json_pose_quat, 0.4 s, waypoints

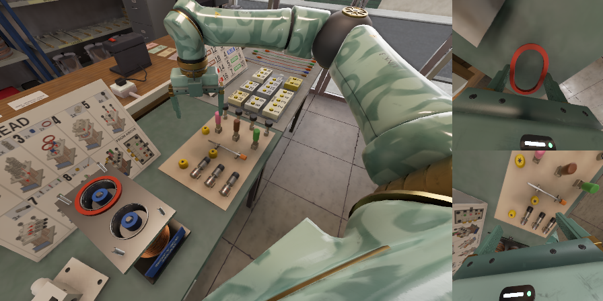R 537 -201 204, 0 1 -100, -45 -89 -1, 110. L 561 481 34, 1 0 -100, -82 57 -1, 67. Base. Camera 151 -42 516, 54 -35 -76, -54 -84 0
{"right": {"position": [0.537, -0.201, 0.204], "rotation": [0.003, -0.973, 0.230, 0.001], "gripper": 0.110}, "left": {"position": [0.561, 0.481, 0.034], "rotation": [0.004, -0.463, 0.886, -0.003], "gripper": 0.067}, "base": [0.000, 0.000, 0.000]}

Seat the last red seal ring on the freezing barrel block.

{"left": {"position": [0.517, 0.459, 0.117], "rotation": [0.002, -0.447, 0.894, -0.004], "gripper": 0.077}}
